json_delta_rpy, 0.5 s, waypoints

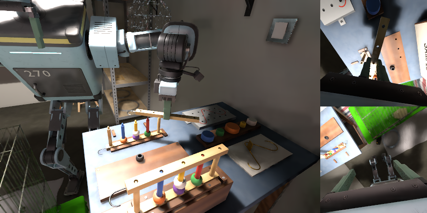R 362 47 1080, 0 0 -100, 0 -100 0, 110. L 442 458 882, 0 1 -100, 94 -33 0, 17. Base. Camera 867 341 1153, -85 19 -48, 18 98 5

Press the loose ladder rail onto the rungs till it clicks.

{"right": {"position": {"x": 0.0, "y": 0.1, "z": 0.0}}, "left": {"position": {"x": -9.7, "y": -59.6, "z": 0.3}, "rotation": {"roll": -0.1, "pitch": 0.0, "yaw": 26.1}, "grip": 0.00}, "base": {"forward": 0.0, "left": -0.3, "turn_left": 0.0}}
